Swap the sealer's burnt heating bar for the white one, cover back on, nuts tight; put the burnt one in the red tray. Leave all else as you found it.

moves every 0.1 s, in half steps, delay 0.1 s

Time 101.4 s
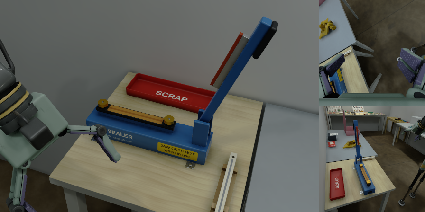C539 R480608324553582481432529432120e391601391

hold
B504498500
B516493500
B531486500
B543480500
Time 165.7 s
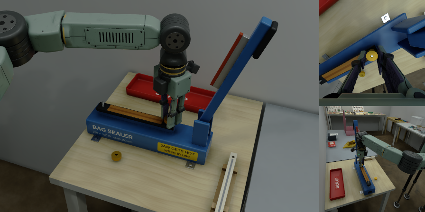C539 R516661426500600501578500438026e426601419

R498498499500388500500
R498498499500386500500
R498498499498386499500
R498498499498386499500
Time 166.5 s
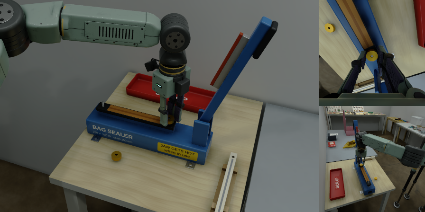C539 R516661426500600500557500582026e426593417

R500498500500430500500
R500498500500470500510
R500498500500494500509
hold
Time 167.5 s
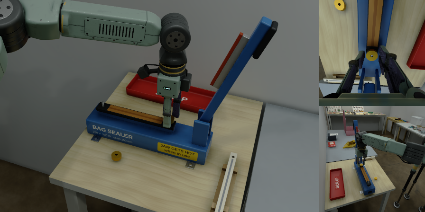C539 R516661426500600500528500596035e427591416

R500500500500592500500
R500500500500612500500
R500500500500612500500
R500500500500614500500
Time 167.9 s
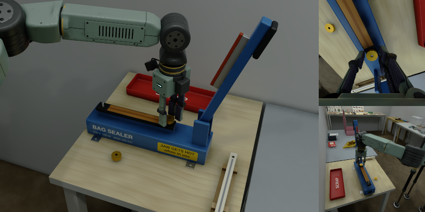C539 R516660426500600500584500554035e426595417

R500502500500616500500
R500500500500614500500
R500500500500614500500
R500500500502612501500
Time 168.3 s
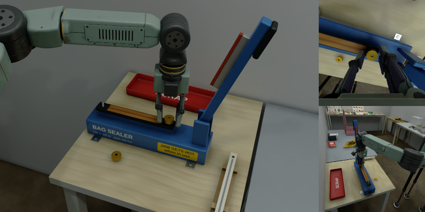C539 R516660426500600500597500474035e426599419

R500502500502614501500
R500500500500616500500
R500500500500616500500
R500500500500614500500
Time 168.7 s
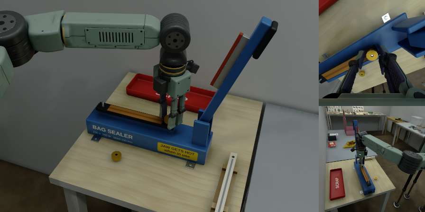C539 R516661426500600500547501411035e426603420

R500500500500614500500
R500500500500614500500
R500500500500616500500
R500500500500614500500
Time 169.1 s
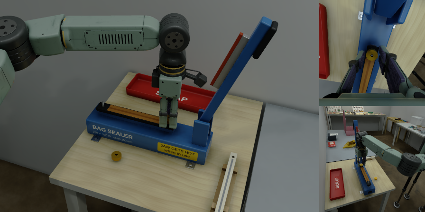C539 R516660426500600500466500406035e426606420

R500500500500614500500
R500500500500614500500e505520503
R500500500500614500500
R500502500500612500500
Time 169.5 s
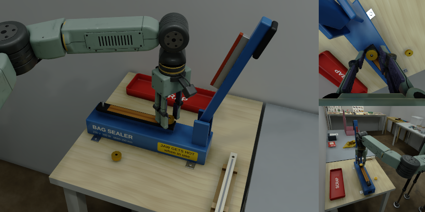C539 R516661426500600500408500461035e426609421

R500500500500614500500
R500500500500616500500
R500500500500612500500
R500500500500614500500
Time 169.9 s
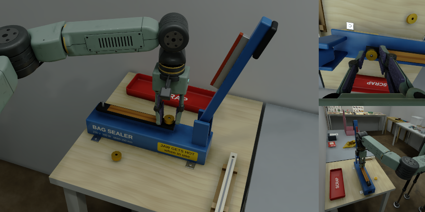C539 R516661426500600500409501541035e426611421

R500500500500614500500
R500500500500614500500
R500500500500606500484
R501500498500570500500
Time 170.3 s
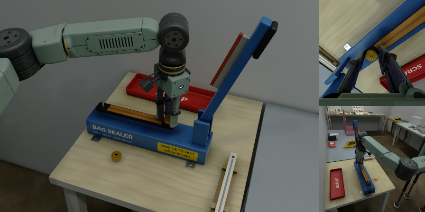C539 R516661426500600499466501594035e427613421

R501500498500530500500
R500500500
hold
hold
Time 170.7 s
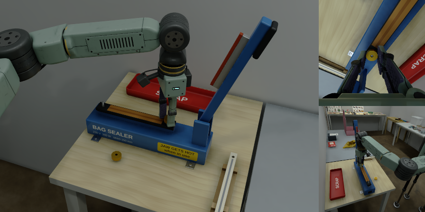C539 R516661426500600499479501598026e427613421

hold
R500500500500500500490
hold
hold
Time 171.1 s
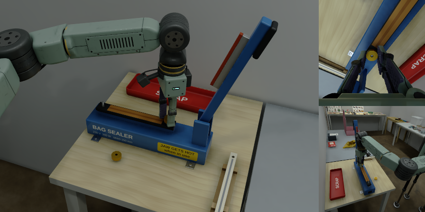C539 R516661426500600499479501598026e427613421

R500500500500454500500
R500500500500408500500
R500500500500388500500
R499500502500388500500e500496500
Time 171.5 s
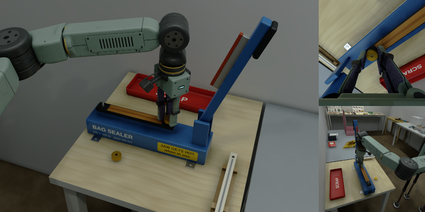C539 R516661426500600499433501574026e427612421

R499500502500386500500
R499500502500386500500
R499500502500386500500
R499500502500384500500
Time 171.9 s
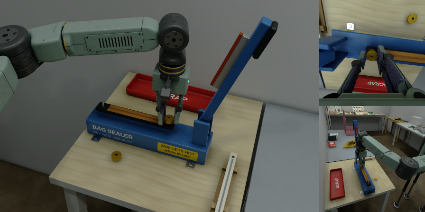C539 R516661426501600500400501500026e426610421

R499500502500388500500
R499500502500384500500
R499500502500386500500
R499500502500384500500
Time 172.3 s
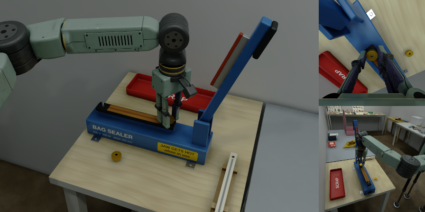C539 R516660426501600500431501427026e426607421

R499500502500386500500e501492498
R499500502500386500500
R499500502500384500500
R497500500500384500500
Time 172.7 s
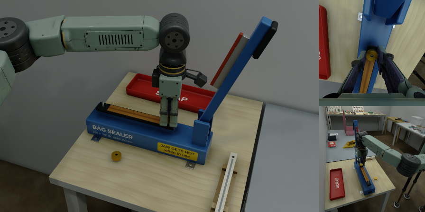C539 R516660426500600501507501400026e426605420

R497498500500388500500
R500498500499386502500
R500498500499384502500
R500498500500386500500
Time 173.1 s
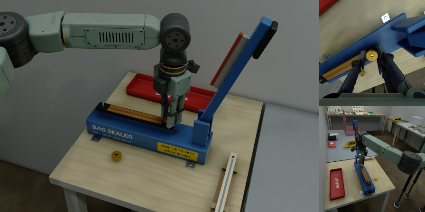C539 R516660426499600500578501437026e427602419

R498498499500386500500
R498498499500388500500
R500498500500388500500
R500498500500386500500
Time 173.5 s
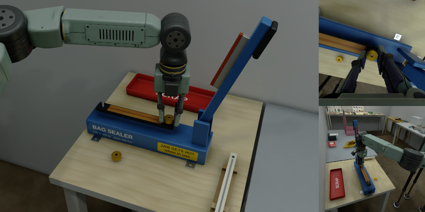C539 R516660426499600500599501514026e427597418

R500498500500386500500e499482494
R500498500500386500500
R500498500500386500500
R500498500500392500500
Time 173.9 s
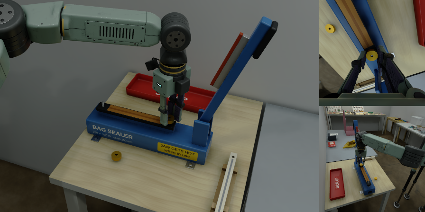C539 R516660426500600499557501582026e427593417

R500498500500430500500
R500498500500472500510
hold
hold
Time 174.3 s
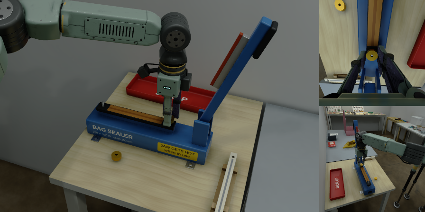C539 R516660426500600499528501596033e427591416

R500500500500500500500
hold
hold
R500500500500546500500
R500502500500592500500
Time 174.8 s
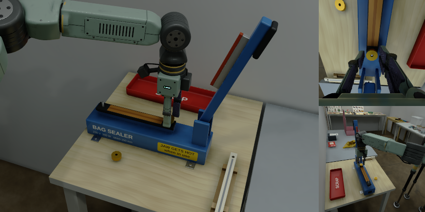C539 R516660426500600499538501592036e427591416

R500502500500612500500
R499500502500612500500
R500500500500616500500
R500500500501614498500
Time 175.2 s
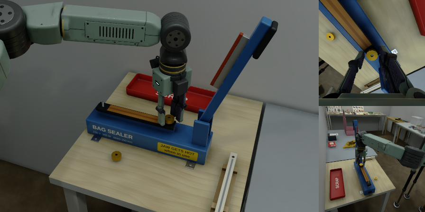C539 R516660426499600499594501535036e426596418

R500502500501614498500
R500500500502614501500
R500500500502612501500
R500500500500612500500
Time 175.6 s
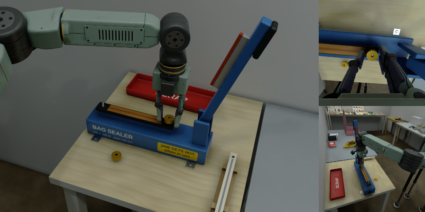C539 R516660426500600500589501455036e426600419

R500500500500612500500
R500502500500614500500
R501502498500614500500
R500500500500614500500
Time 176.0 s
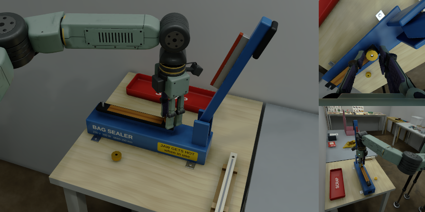C539 R516660426500600500528500404036e426604420

R500500500500614500500
R500500500500616500500
R500500500500614500500
R500500500500614500500e505520503
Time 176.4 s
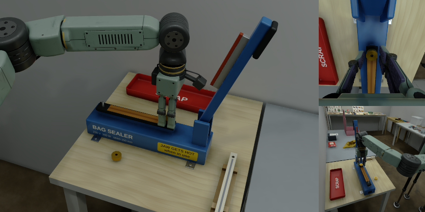C539 R516660426500600500449500414036e426607421

R500500500500614500500
R500502500500614500500
R500502500500614500500
R500500500500612500500
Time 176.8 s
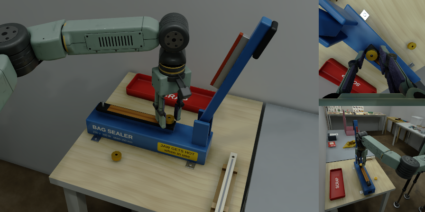C539 R516661426500600500402500479036e426610421

R500500500501614498500
R500500500501612498500
R500500500500612500500
R500500500502614501500
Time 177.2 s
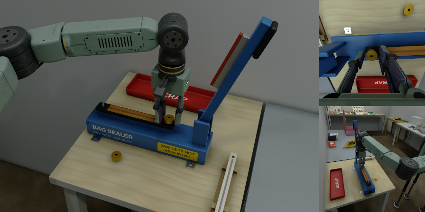C539 R516660426501600499418501557036e426612421

R500500500502616501500
R500500500500604500483
R500500500500568500500
R500500500500528500500
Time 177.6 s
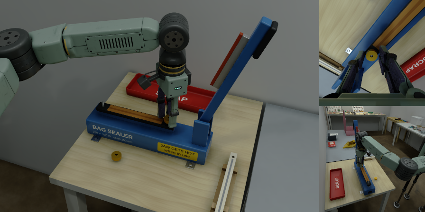C539 R516661426500600500474500597031e427613421

hold
hold
hold
hold
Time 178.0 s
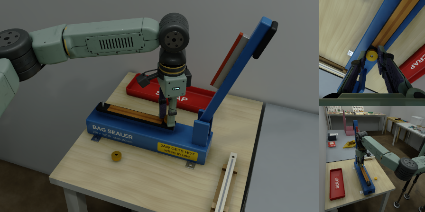C539 R516661426500600500477500597026e427613421

R500500500500454500490
R500500500500410500500
R500500500500390500500e500498500
R499500502500390500500
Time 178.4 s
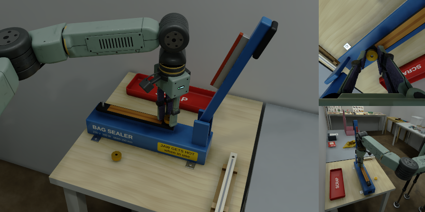C539 R516661426500600500432500574026e427612421

R499500502500390500500
R499500502500388500500
R499500502500388500500
R499500502500386500500
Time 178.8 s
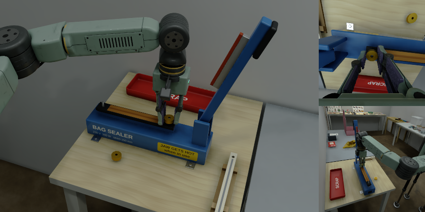C539 R516661426500600500400500502026e426610421

R499500502500388500500
R499500502500390500500
R499500502500388500500
R499500502500388500500
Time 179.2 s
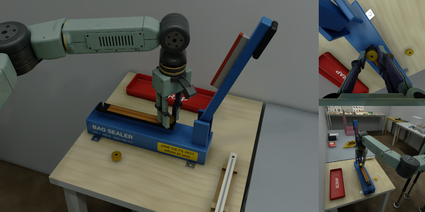C539 R516660426500600500429500429026e426608421

R499500502500388500500
R499500502500388500500
R497500500500388500500e498492499
R497500500500390500500
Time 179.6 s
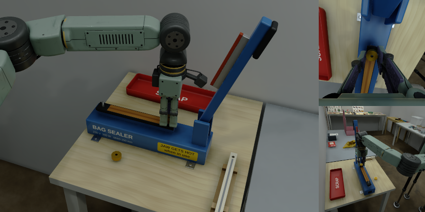C539 R516660426500600500502500400026e426605420

R497500500500388500500
R497500500500386500500
R498500499500388500500
R498498499500388500500
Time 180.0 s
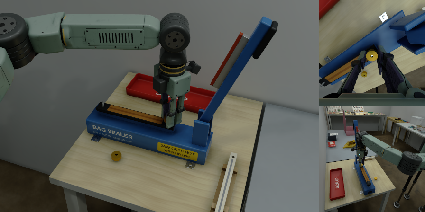C539 R516660426500600500574500433026e426602420

R498498499500390500500
R498498499500392500500
R498498499500414500500
R500498500500438500500
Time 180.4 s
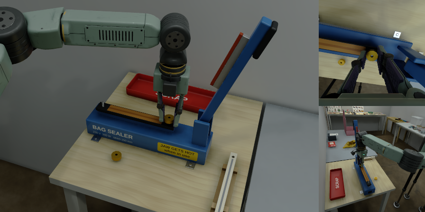C539 R516660426500600500600500499026e426599419

R500496500500468500500
R500494500
R500494500
hold
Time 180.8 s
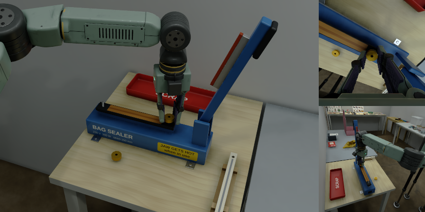C539 R516659426500600500599500514026e426597418

hold
hold
R500490500500510500500
R500480500500522500500
R500476500500532500500
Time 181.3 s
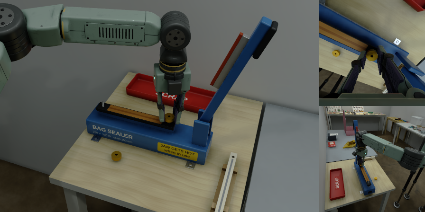C539 R516658426500600500600500509026e426597418

R498478496500536500500
R487488484500540500500
R473500469500540500500
R456516452499540502500
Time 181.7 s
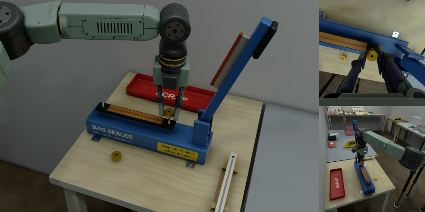C539 R514655424500600501598500482026e423596418

R443532438499540502500e444518510
R443550435499540502500
R448562442497538500500
R462574454497538500500
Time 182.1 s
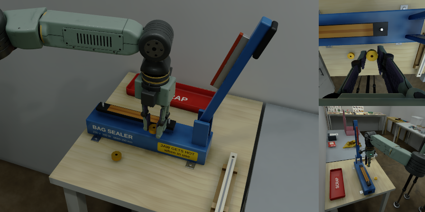C539 R503662412500600501589501455026e413601420

R475578470500540500500
R486566485500540500500
R495550494500538500500
R498534499500534500500
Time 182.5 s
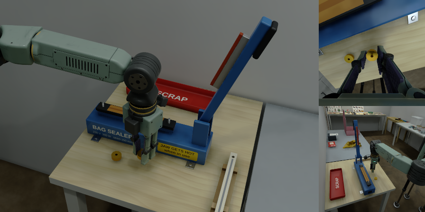C539 R499677406500600500573500431026e410608422

R500524500500528500500
R500514500500520500500
R500510500500512500500
R500504500500506500500
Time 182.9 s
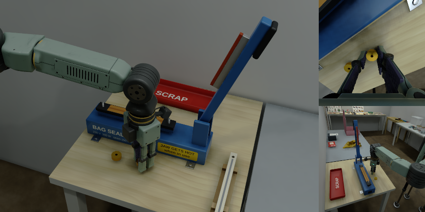C539 R498682406500600500559501419026e410610422

hold
R500500500
hold
R500500500500500500511
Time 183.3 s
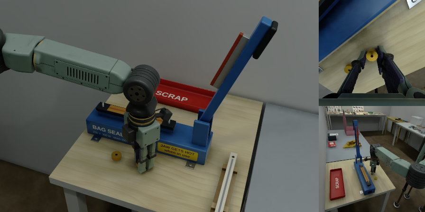C539 R498682406500600500557500418026e410611422

hold
hold
hold
hold
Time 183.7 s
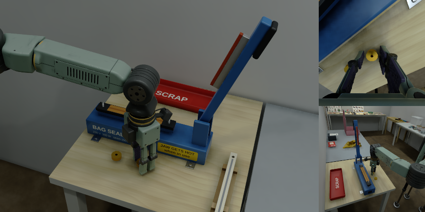C539 R498682406500600500557500418037e410611422

R500494500500508500510
R500488500500518500500
R500480500500528500500
R500474500500534500500
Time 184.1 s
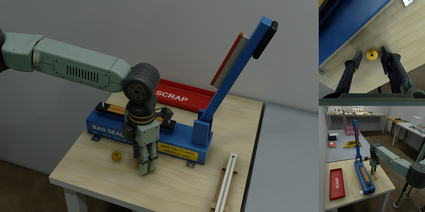C539 R498680406500600500547500412047e410610422

R500466500500536500500
R500458503500536500500
R500442507500536500500
R497432518500534500500
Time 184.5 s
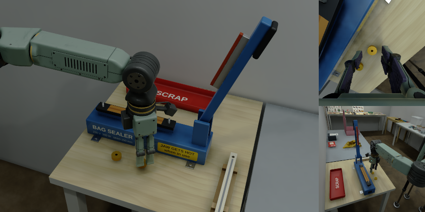C539 R498671407500600501522500403047e409606421

R497430535500534500500
R496438551499534502500
R494458567499536502500
R494480579500536500500
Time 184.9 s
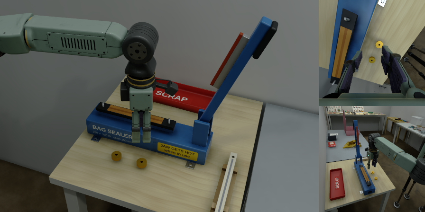C539 R498658417500600500497500400047e408603421

R493498576500536500500
R494504567500534500500
R496510554502532501500
R496514537503526500492
